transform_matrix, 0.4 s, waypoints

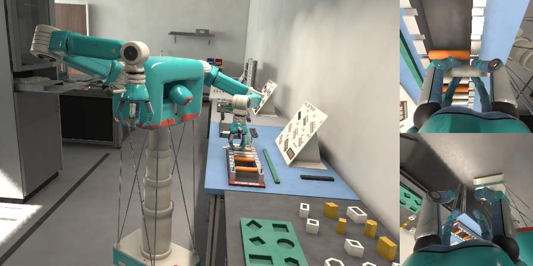R 303 -481 303, 1 -1 -100, -57 82 -1, 42, tips 0 -28 123, 28 0 123, 0 27 123, -28 0 123. L 371 114 97, 0 -1 -100, -25 -97 1, 29, tips 0 21 122, 22 0 122, 0 -21 122, -22 0 123. Base. Camera 979 -1177 559, -51 81 -27, 84 55 6
right matrix: -0.822 -0.569 0.008 0.303 -0.569 0.822 -0.006 -0.481 -0.004 -0.010 -1.000 0.303; gripper: 0.042; thumb: 0.000 -0.028 0.123; index: 0.028 0.000 0.123; middle: 0.000 0.027 0.123; ring: -0.028 0.000 0.123
left matrix: 0.968 -0.250 -0.003 0.371 -0.250 -0.968 -0.011 0.114 0.000 0.012 -1.000 0.097; gripper: 0.029; thumb: 0.000 0.021 0.122; index: 0.022 0.000 0.122; middle: 0.000 -0.021 0.122; ring: -0.022 0.000 0.123
base: 0.000 0.000 0.000

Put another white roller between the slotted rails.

right matrix: -0.823 -0.569 0.008 0.303 -0.569 0.822 -0.006 -0.481 -0.003 -0.009 -1.000 0.303; thumb: 0.000 -0.027 0.123; ring: -0.027 0.000 0.123
left matrix: 0.968 -0.250 0.006 0.428 -0.250 -0.968 -0.003 0.093 0.006 0.001 -1.000 0.083; gripper: 0.014; thumb: 0.000 0.014 0.119; index: 0.012 0.003 0.118; middle: 0.000 -0.013 0.119; ring: -0.012 0.003 0.119
base: -0.001 0.000 0.000
